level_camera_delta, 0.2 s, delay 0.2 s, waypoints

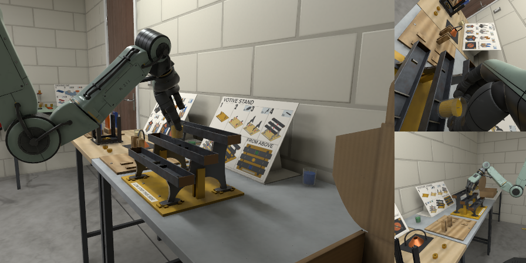R -63 133 878, 39 91 10, -21 -2 98, 35, tips 20 27 149, 31 81 150, 8 82 150, -13 51 68. Base. Camera 329, 0 18 98, 100 -1 0

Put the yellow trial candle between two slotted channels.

R501502500500500500486t500510498i499495499m500495498r500499501 B501500500
